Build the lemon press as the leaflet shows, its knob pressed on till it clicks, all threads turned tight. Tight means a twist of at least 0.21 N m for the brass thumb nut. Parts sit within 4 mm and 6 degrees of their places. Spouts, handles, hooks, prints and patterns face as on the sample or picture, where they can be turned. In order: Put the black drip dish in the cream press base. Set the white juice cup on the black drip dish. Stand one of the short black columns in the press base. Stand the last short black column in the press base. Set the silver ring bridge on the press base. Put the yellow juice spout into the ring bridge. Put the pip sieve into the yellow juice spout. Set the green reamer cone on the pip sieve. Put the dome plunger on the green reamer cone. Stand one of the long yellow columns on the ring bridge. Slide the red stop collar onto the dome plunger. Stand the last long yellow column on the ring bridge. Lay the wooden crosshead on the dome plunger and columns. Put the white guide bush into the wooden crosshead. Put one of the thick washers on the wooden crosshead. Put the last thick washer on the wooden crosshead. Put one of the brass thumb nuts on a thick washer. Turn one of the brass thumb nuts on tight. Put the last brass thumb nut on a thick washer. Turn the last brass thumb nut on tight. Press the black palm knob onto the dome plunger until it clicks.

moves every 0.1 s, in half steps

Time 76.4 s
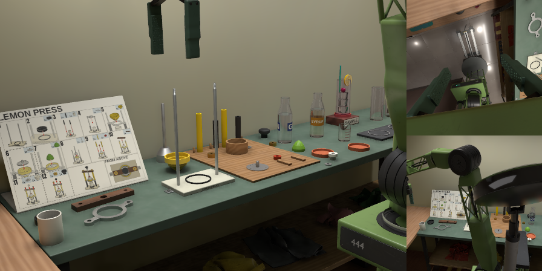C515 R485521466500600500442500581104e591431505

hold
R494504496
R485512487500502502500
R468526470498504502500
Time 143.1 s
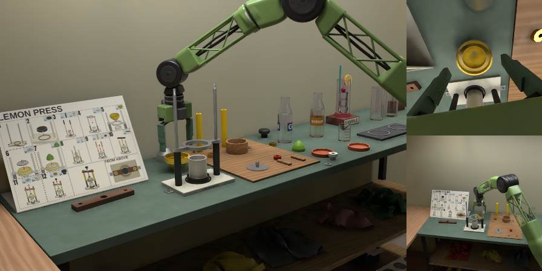C515 R473614645500600500575500566104e572498618

R502526498
R500542498
R500548500
R500542500
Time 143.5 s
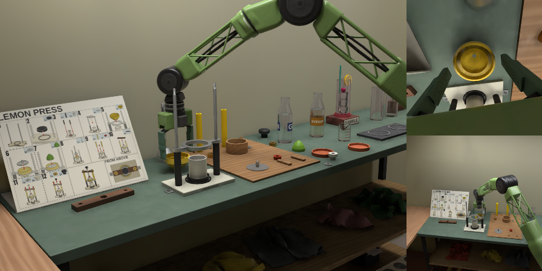C515 R473622645500600500575500566104e570501619

R500526500
R500508500
hold
hold
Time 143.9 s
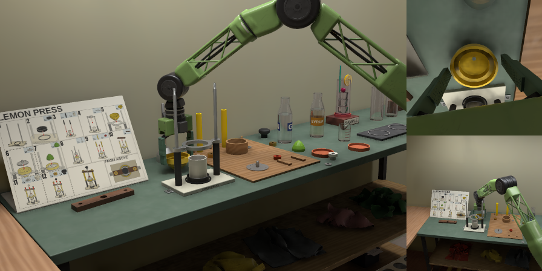C515 R473625645500600500575500566104e569503619

hold
R500500500500500500478
hold
hold
hold
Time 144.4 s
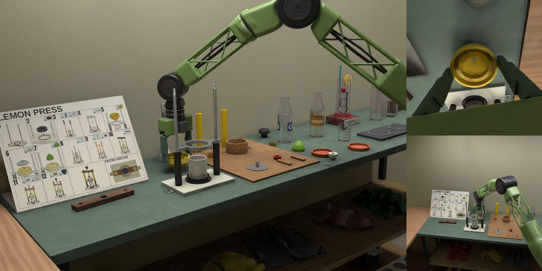C515 R473625645500600500575500566088e569503619

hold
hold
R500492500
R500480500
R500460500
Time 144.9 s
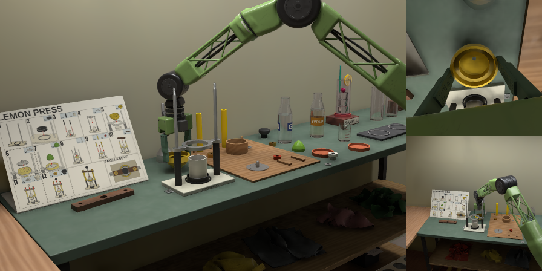C515 R473624645500600500575500566085e570502619

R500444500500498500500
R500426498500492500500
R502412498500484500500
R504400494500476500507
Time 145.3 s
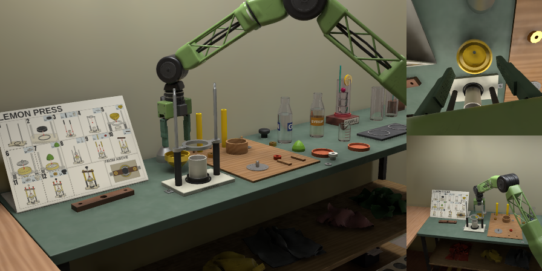C515 R474609645500600500571500571085e575496618

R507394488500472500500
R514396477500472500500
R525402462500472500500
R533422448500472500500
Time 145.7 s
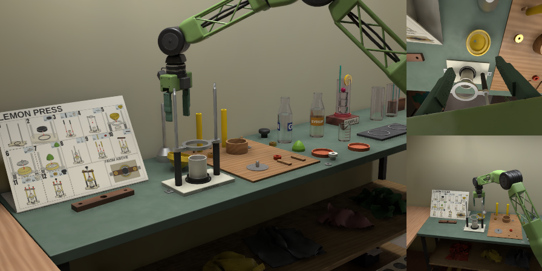C515 R476589641500600500557500582082e583486613

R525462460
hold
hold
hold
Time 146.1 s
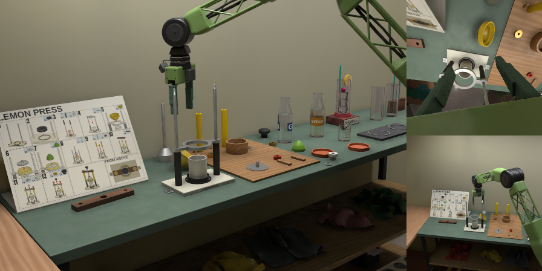C515 R480582635500600500549500587082e587482610

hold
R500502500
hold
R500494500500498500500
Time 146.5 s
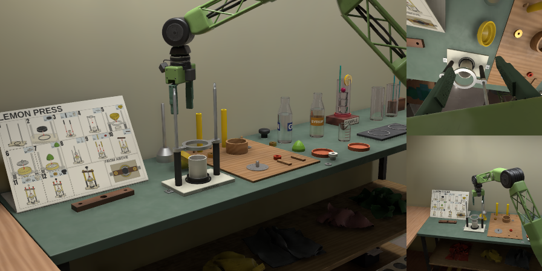C515 R480582635500600500549500587082e587482610

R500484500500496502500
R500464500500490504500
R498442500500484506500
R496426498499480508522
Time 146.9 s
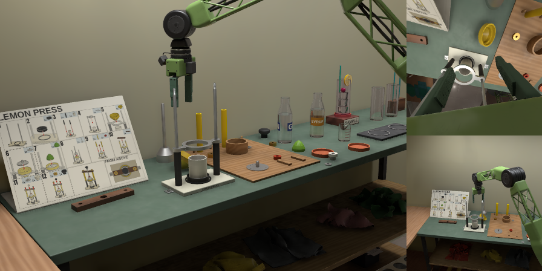C515 R480575635497600500542501591082e590480610

R496416494499478508500
R497412486499478510500
R494416474497478510500
R493422459497478512500
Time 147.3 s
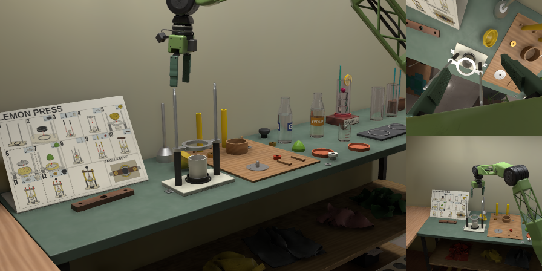C515 R479557632491600498527505596104e596475608

R492432445497478512500
R491448429495478512500
R489466417493476512500
R490484413493478512500
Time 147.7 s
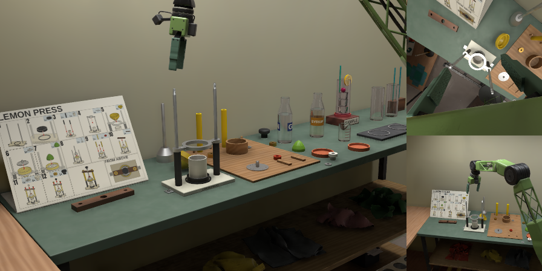C515 R477545617483598492510509599104e601470602

R489496417493480512500
R490504431493484510500
R495506454493490508500
R496504474496494504500
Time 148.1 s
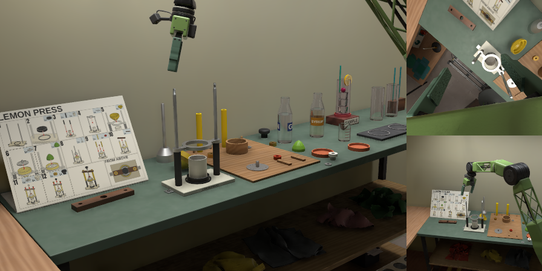C515 R475545603477596486497514599104e603468597

hold
hold
hold
hold
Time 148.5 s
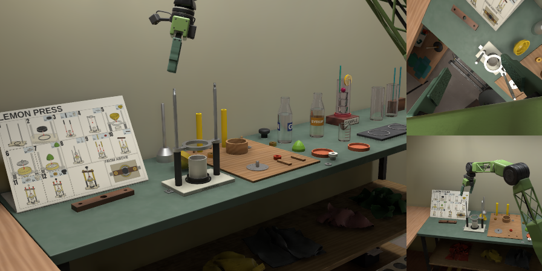C515 R475545602477596485496515599104e603468597

B500500496
B500500483
B500500466
B500500450
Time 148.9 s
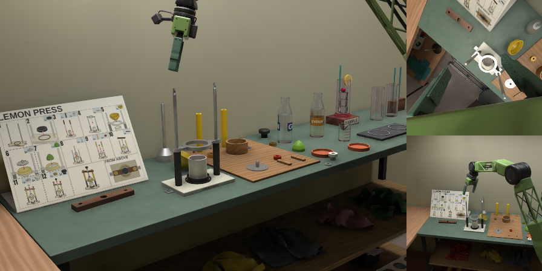C515 R476545609477596486499515599104e604468602

B500500439
B500500433
B500500433
B500500439
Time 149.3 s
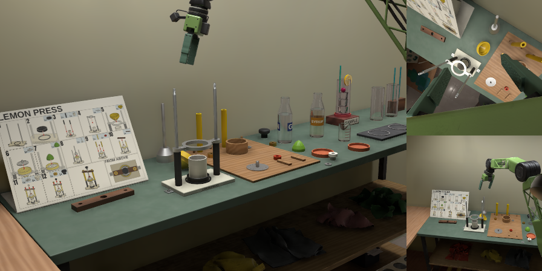C515 R486545657474596490519515597104e609468622

B500500450
R500500498 B500500465
B500500482
hold
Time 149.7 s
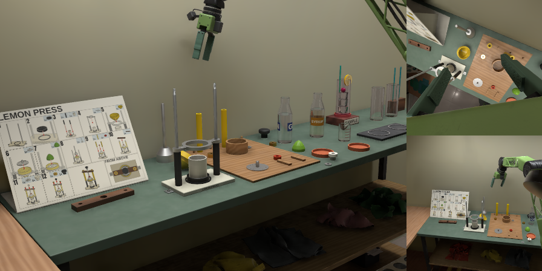C515 R496545682473596493530515594104e614468634

hold
hold
hold
R498510496500498502500
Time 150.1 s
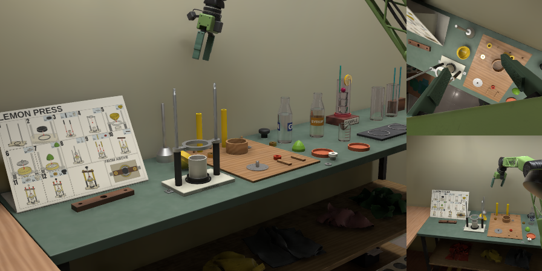C515 R496545682473596493530515594104e614468634

R495522490500494504500
R487540479500490506500
R482558471497486510500
R480570463497484514500
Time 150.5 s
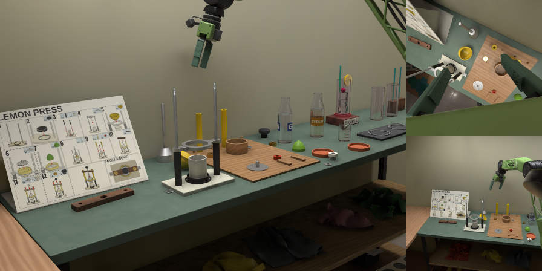C515 R493553678469595491523517596104e613468633

R481574461495484514500
R481574459495482514500
R479578461493482516500
R481574459493484516500
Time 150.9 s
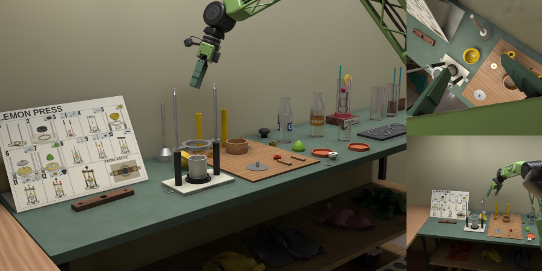C515 R489570669461591483508522597104e610470633

R479574459493484516500
R479576459491484515500
R481576461491484515500
R481574461489484517500
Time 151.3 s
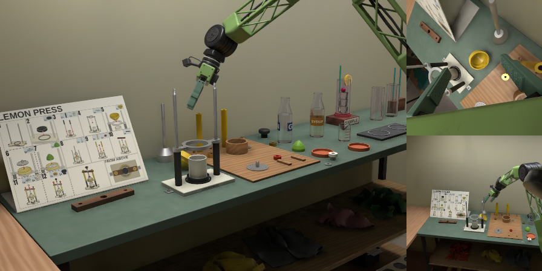C515 R485586660454584472494528596104e604475635

R479574459489484517500
R480570463489486515500
R484562463489488513500
R488546475491492511500
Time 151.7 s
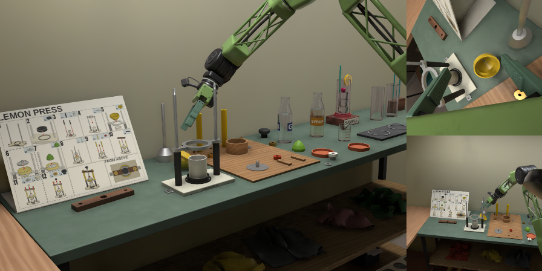C515 R481600652448576461481534592104e596482638

R493528484495494508500
R499510492
hold
R500500500
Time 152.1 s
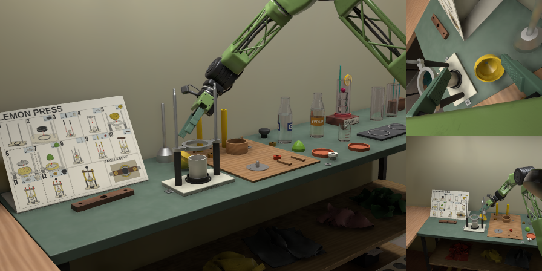C515 R480604650447574458477535591104e594484639

hold
R500502500
R500514500498500500500
R500532500
R500556500
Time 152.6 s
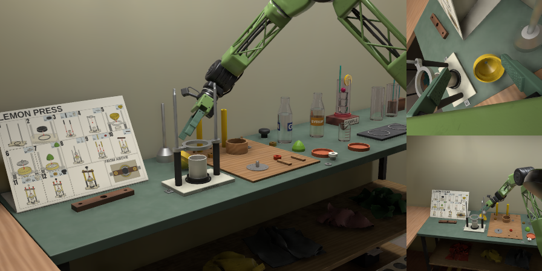C515 R480607650447573457477536590104e593486640

R500572500
R500578502
R500570502
R500548500
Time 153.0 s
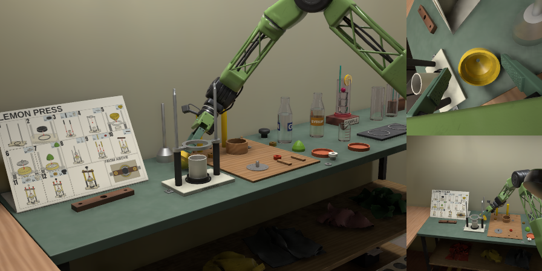C515 R480623650447573457477536590104e586493643

R500530500
R502512500
hold
R500500500
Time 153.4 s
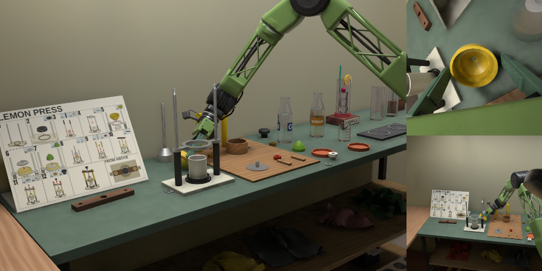C515 R480626650447573457477536590104e584495644

hold
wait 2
R500500500500500500478
hold
hold
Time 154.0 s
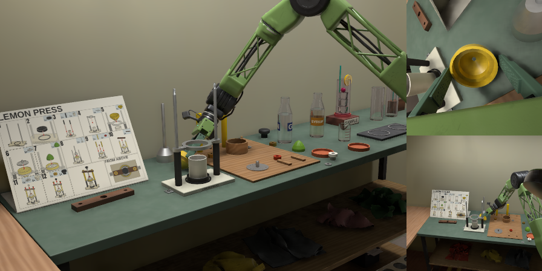C515 R480627650447573457477536590090e584495644

hold
hold
hold
R500492500
R500480500
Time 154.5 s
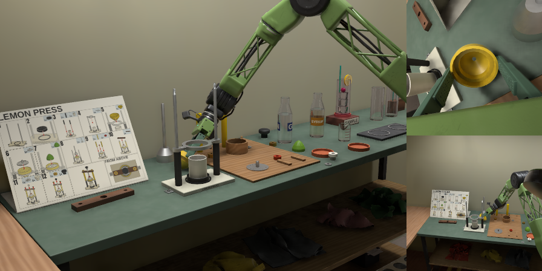C515 R480626650447573457477536590086e584495644

R500458500502500496500
R500434502509502489500
R496414502513502485500
R490406501515502483500
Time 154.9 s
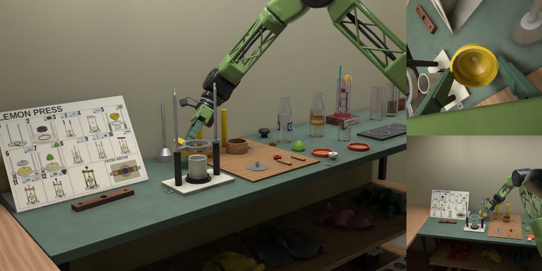C515 R479613650452579462480533592086e590488639

R480406501515504481500
R472406500515504481500
R473412488515504481500
R484418469515506481500
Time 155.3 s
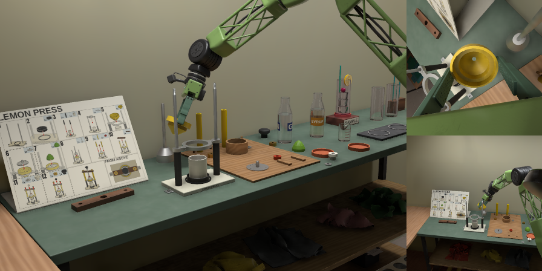C515 R475596650461587471486526596086e593482631

R501422448513506481500
R518432435513506481500
R529442426513506481500
R537446418513508481500
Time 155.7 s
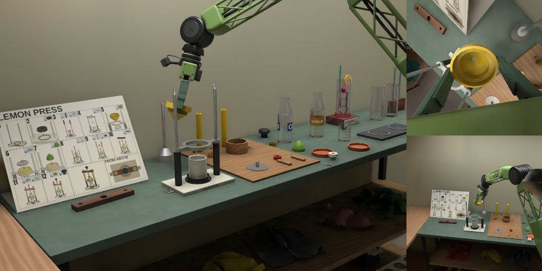C515 R478579637474595483494516599086e597475618

R540458416511508481500
R542472415511508481500
R539494418509508481500
R535522430507508482500
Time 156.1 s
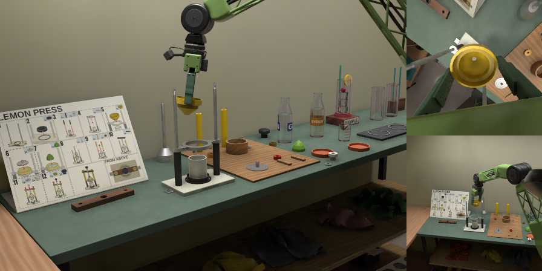C515 R486572619486599493502507600086e602470606

R525552452507506484500
R520572467507506484500
R513572483507508486500
R506554494505506490500
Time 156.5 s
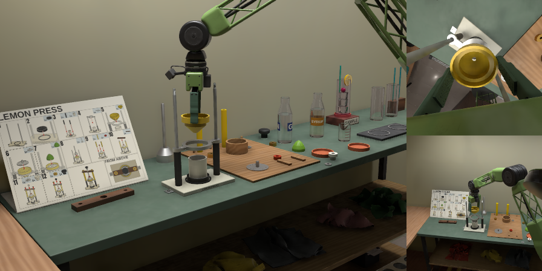C515 R491586611497600499508501600086e597473601

R504526498502502494500
R500512500
hold
hold
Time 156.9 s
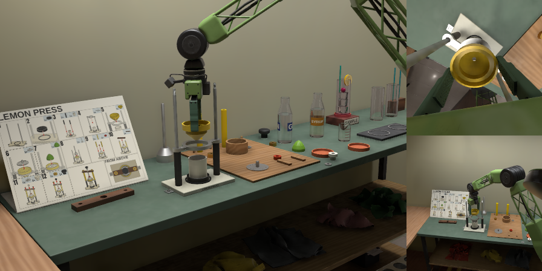C515 R491590611500600500509500600086e594475600

hold
hold
R500510500
R502524502
R500536502
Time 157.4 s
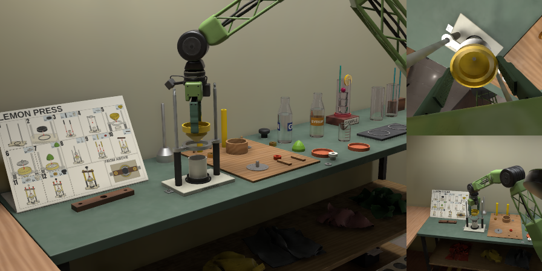C515 R491592611500600500509500600086e594476601

R500538500
R500536498
R500532500
R500524500
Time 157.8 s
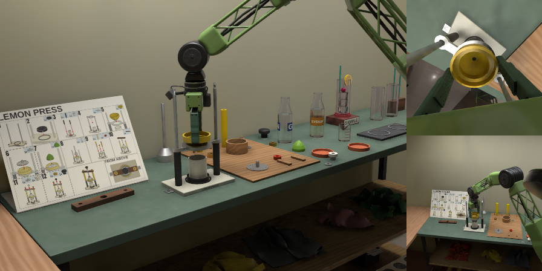C515 R491599611500600500509500600086e591478601

R500516500
R500506500
R500502500
hold
hold
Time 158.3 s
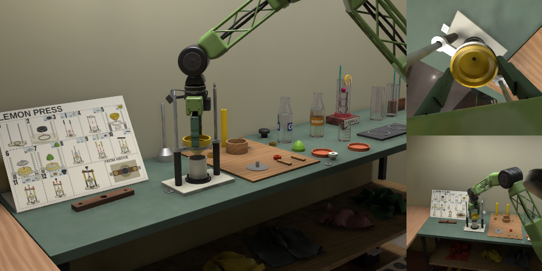C515 R491602611500600500509500600086e590479601

R500500500500502500510
R500500500500500500508
R500500500500500500500
hold
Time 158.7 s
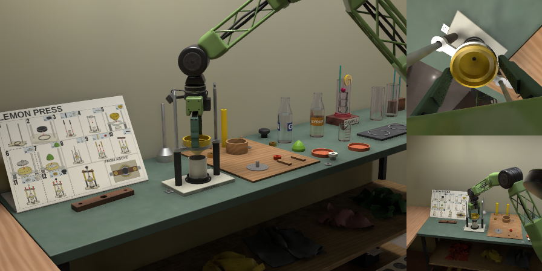C515 R491602611500600500509500600094e590479601

hold
hold
R500484500
R500466500
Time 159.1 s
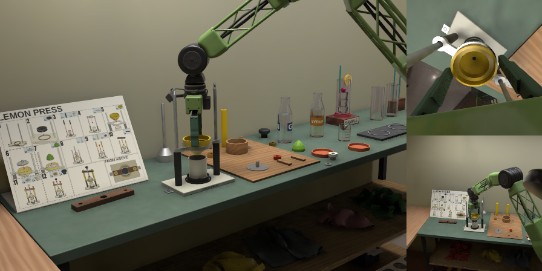C515 R491599611500600500509500600094e590478601

R500434500
R500412500
R502392500
R504388502500500500460
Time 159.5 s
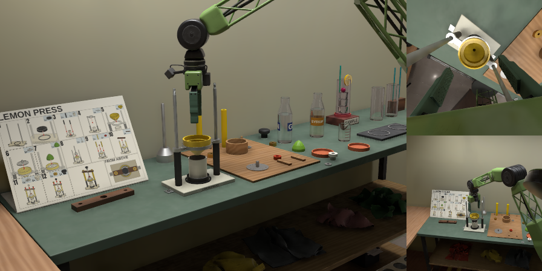C515 R491580611500600500509500600094e597473600

R512388507500500500460
R521390511500500500460
R537396520500500500460
R550408529500500500460
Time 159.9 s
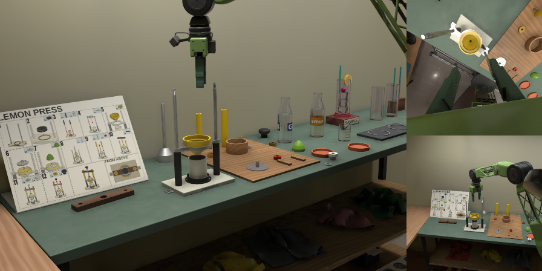C515 R497557614499600500509500600052e607466601

R567424541500500500468
R583444548
R593470554
R597490556
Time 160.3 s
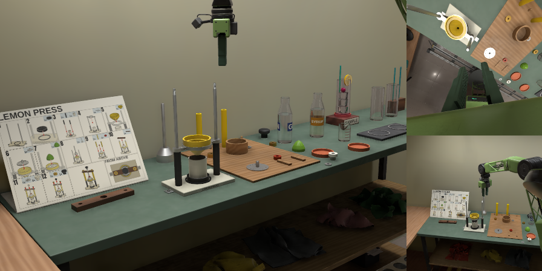C515 R515547625499600500509500600027e624457603

R597512556500500498500
R593530554
R583554548
R569574541
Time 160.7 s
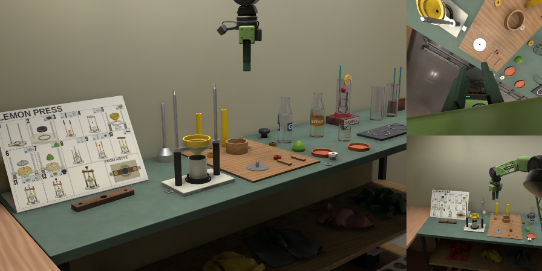C515 R534556636499600500509500600027e637451606

R550594529
R535604520
R519610511
R510612507
